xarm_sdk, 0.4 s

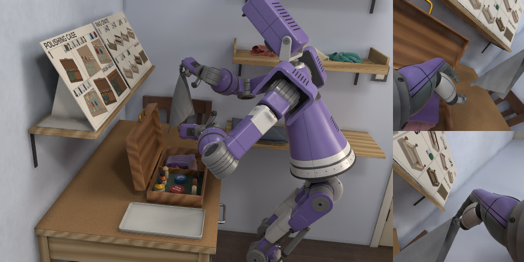R 591 -156 359, 62 -53 -58, 61 -14 78, 0, tips 16 39 124, 17 53 125, 7 45 63, -10 43 56. L 469 23 155, 34 -84 -43, -93 -37 0, 23, tips 15 -20 124, 15 -74 125, 6 -43 74, -10 -40 66. Base. Camera -147 1474 826, 34 -85 -39, -92 -39 5
right.set_servo_cartesian([591.5, -155.9, 358.5, 126.5, 13.5, 59.5])
right.set_gripper_position(0)
right.move_thumb(15.6, 39.5, 123.7)
right.move_index(16.5, 53.3, 125.0)
right.move_middle(6.7, 44.9, 62.7)
right.move_ring(-10.0, 43.1, 55.5)
left.set_servo_cartesian([469.4, 23.1, 154.7, 179.8, -64.8, -67.9])
left.set_gripper_position(205)
left.move_thumb(14.8, -20.3, 124.3)
left.move_index(15.3, -73.7, 125.3)
left.move_middle(6.5, -43.4, 74.2)
left.move_ring(-10.0, -40.3, 65.8)
base.move(0.0, 0.0, 0.0)

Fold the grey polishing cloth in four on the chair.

right.set_servo_cartesian([591.4, -155.9, 358.6, 126.5, 13.4, 59.3])
right.move_thumb(16.2, 47.5, 120.9)
right.move_index(18.4, 45.3, 122.0)
right.move_middle(6.6, 44.1, 63.3)
right.move_ring(-10.0, 42.5, 55.9)
left.set_servo_cartesian([469.3, 23.3, 155.0, 179.8, -64.8, -67.9])
left.move_thumb(14.7, -20.4, 124.3)
left.move_index(15.2, -73.5, 125.3)
left.move_middle(6.4, -43.6, 74.0)
left.move_ring(-10.0, -40.3, 65.4)
base.move(0.0, -0.1, 0.0)
